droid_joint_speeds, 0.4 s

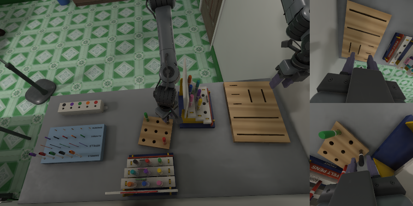R joints -12 -8 1 76 17 -62 120, 309 -209 107, 1 0 -100, -66 75 0, 32. L joints -29 0 -1 114 10 -85 -10, 260 250 253, 0 0 -100, 0 -100 0, 39. Torso joints 755. Base. Camera 617 -210 838, -47 -7 -88, 3 99 -10

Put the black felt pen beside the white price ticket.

[0.00, 0.00, 0.00, 0.00, 0.00, 0.00, 0.00, 1.00, 0.00, 0.00, 0.00, 0.00, 0.00, 0.00, 0.00, 0.58, 0.000, 0.000, 0.000, 0.000]
